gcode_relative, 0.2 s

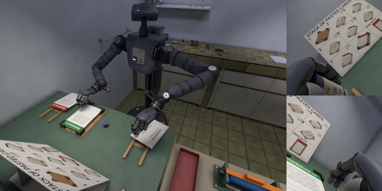R 625 -92 885, 72 4 -70, 70 4 72, 13, tips 15 33 124, 23 61 126, 7 61 126, -10 40 66, -21 39 59. L 589 371 943, 43 -6 -90, -89 12 -44, 23, tips 15 -28 124, 24 -66 125, 6 -67 125, -10 -43 56, -22 -42 51. Base. Camera 922 656 1506, -63 -48 -61, -61 80 1

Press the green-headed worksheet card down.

T1 G91 G1 X0.0 Y0.0 Z0.0 A0.0 B0.0 C0.0 S13.1
T2 G91 G1 X0.0 Y0.0 Z0.0 A0.0 B0.0 C0.0 S8.5
